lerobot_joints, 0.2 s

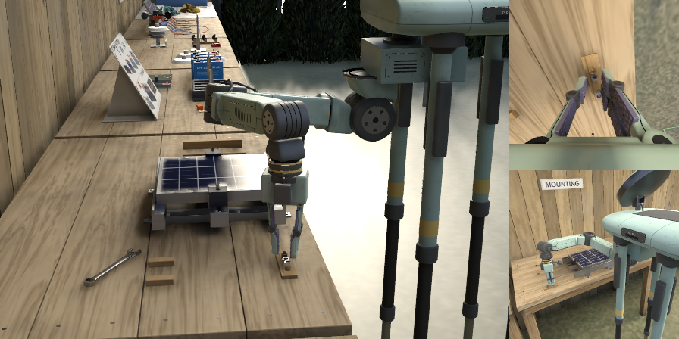R joints -5 98 -82 104 -81 96 -145, 485 416 45, 0 0 -100, -97 25 0, 23. Torso joints 616. Base. Camera 653 1662 599, -8 -95 -31, -100 9 -1
{"j1.pos": -5.4, "j2.pos": 97.5, "j3.pos": -81.7, "j4.pos": 104.0, "j5.pos": -80.8, "j6.pos": 95.9, "j7.pos": -145.1, "grip.pos": 20, "t1.pos": 615.7, "forward.pos": 0.0, "left.pos": 0.0, "turn_left.pos": 0.0}

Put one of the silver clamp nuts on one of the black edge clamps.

{"j1.pos": -5.2, "j2.pos": 96.5, "j3.pos": -82.2, "j4.pos": 104.8, "j5.pos": -81.8, "j6.pos": 95.6, "j7.pos": -154.0, "grip.pos": 20, "t1.pos": 615.7, "forward.pos": 0.0, "left.pos": -0.1, "turn_left.pos": 0.0}
